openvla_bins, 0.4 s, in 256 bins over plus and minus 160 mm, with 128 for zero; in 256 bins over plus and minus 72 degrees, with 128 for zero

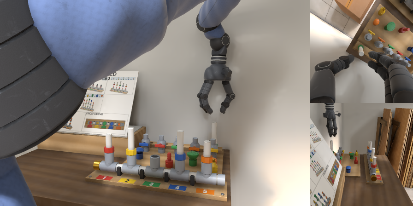R 245 21 965, -3 99 12, -97 0 -22, 39, tips 0 -32 176, 15 30 178, -15 30 178. Camera 1168, -1 -99 -14

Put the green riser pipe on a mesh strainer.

128 139 130 128 126 128 66 128 128 128 128 128 128 128 128 128
